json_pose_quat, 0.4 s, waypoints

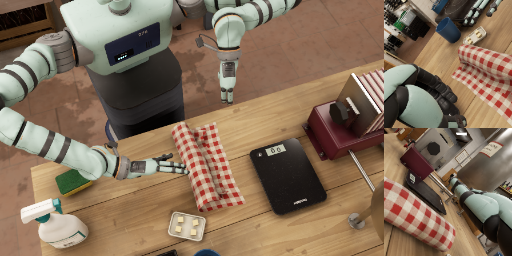R 539 -116 89, 25 40 -88, 46 75 47, 25, tips 51 85 63, 22 117 85, 3 128 87. L 449 139 191, 0 -1 -100, -91 42 0, 19, tips 13 -24 104, 18 -55 105, 4 -55 105. Base. Camera 938 -212 1073, -44 22 -87, 49 87 -3
{"right": {"position": [0.539, -0.116, 0.089], "rotation": [0.069, 0.265, 0.933, 0.232], "gripper": 0.025, "thumb": [0.051, 0.085, 0.063], "index": [0.022, 0.117, 0.085], "middle": [0.003, 0.128, 0.087]}, "left": {"position": [0.449, 0.139, 0.191], "rotation": [0.000, 0.538, -0.843, 0.003], "gripper": 0.019, "thumb": [0.013, -0.024, 0.104], "index": [0.018, -0.055, 0.105], "middle": [0.004, -0.055, 0.105]}, "base": [0.000, 0.000, 0.000]}

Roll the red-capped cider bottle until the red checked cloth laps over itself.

{"right": {"position": [0.541, -0.097, 0.060], "rotation": [0.066, 0.270, 0.932, 0.234], "thumb": [0.046, 0.087, 0.063], "index": [0.023, 0.120, 0.081], "middle": [0.003, 0.129, 0.086]}, "left": {"thumb": [0.013, -0.023, 0.105], "middle": [0.004, -0.056, 0.105]}}
